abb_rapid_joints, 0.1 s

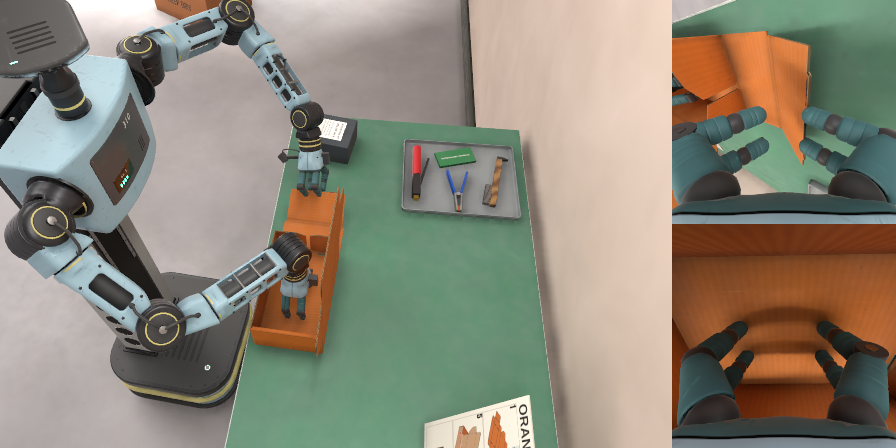R joints 45 19 -62 80 -133 90 138, 484 -84 17, 0 0 -100, -3 100 0, 71, tips 19 -45 131, 19 42 131, -19 45 131, -19 -44 131. L joints 81 63 -112 100 108 -36 -69, 469 206 61, 17 -51 -84, 6 86 -51, 30, tips 19 23 108, 19 -23 109, -19 -23 109, -19 24 109. Torso joints 744. Base. Camera 688 -662 1220, -10 56 -82, 98 18 0
T_ROB_R: MoveAbsJ [45.0,19.4,-61.6,79.8,-132.9,90.3,137.8], vmax, fine, tool0;
T_ROB_R: g_MoveTo 71.2;
T_ROB_R: Set_thumb [18.9,-45.5,130.9];
T_ROB_R: Set_index [18.6,41.9,130.6];
T_ROB_R: Set_middle [-18.6,44.8,130.9];
T_ROB_R: Set_ring [-18.6,-44.2,131.0];
T_ROB_L: MoveAbsJ [81.0,63.1,-112.3,100.4,107.6,-35.9,-69.3], vmax, fine, tool0;
T_ROB_L: g_MoveTo 29.7;
T_ROB_L: Set_thumb [19.0,22.9,107.8];
T_ROB_L: Set_index [18.6,-23.0,108.7];
T_ROB_L: Set_middle [-18.6,-22.9,109.1];
T_ROB_L: Set_ring [-18.6,23.6,108.9];
Set_torso [743.8];
Set_base [0.0,0.0,0.0];

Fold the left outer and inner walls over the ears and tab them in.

T_ROB_R: MoveAbsJ [44.7,19.4,-61.7,79.3,-133.0,89.7,137.6], vmax, fine, tool0;
T_ROB_R: g_MoveTo 74.9;
T_ROB_R: Set_thumb [18.9,-45.2,131.2];
T_ROB_R: Set_index [18.6,45.5,130.8];
T_ROB_R: Set_middle [-18.6,45.8,131.0];
T_ROB_R: Set_ring [-18.6,-45.9,131.1];
T_ROB_L: MoveAbsJ [76.6,61.2,-113.2,94.8,108.1,-33.4,-73.4], vmax, fine, tool0;
T_ROB_L: g_MoveTo 26.9;
T_ROB_L: Set_thumb [19.3,20.4,107.7];
T_ROB_L: Set_index [18.6,-23.2,108.8];
T_ROB_L: Set_middle [-18.6,-22.9,109.3];
T_ROB_L: Set_ring [-18.6,23.8,109.4];
Set_torso [742.8];
